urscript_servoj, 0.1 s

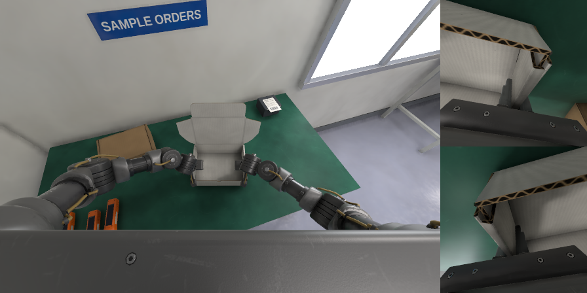R joints 21 16 -53 80 -14 -65 67, 515 -125 37, 42 -1 -91, 1 100 -1, 9. L joints 41 22 -84 79 -33 -54 112, 516 135 38, 42 -1 -91, 0 100 -1, 9. Torso joints 939. Base. Head 0 57. Camera 120 0 841, 54 0 -84, 0 -100 0
servoj([0.3663, 0.2758, -0.9249, 1.4019, -0.2411, -1.1383, 1.1673]) # right
rq_move(234) # right
servoj([0.7223, 0.3823, -1.4598, 1.3849, -0.5831, -0.9447, 1.9588]) # left
rq_move(233) # left
set_torso([0.939])
set_base([0.000, 0.000, 0.0000])
set_head([0.0002, 1.0006])

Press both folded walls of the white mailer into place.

servoj([0.3660, 0.2767, -0.9313, 1.3971, -0.2335, -1.1221, 1.1669]) # right
rq_move(237) # right
servoj([0.7212, 0.3765, -1.4631, 1.3727, -0.5767, -0.9394, 1.9553]) # left
rq_move(236) # left
set_base([0.000, 0.000, -0.0006])
set_head([0.0013, 1.0007])
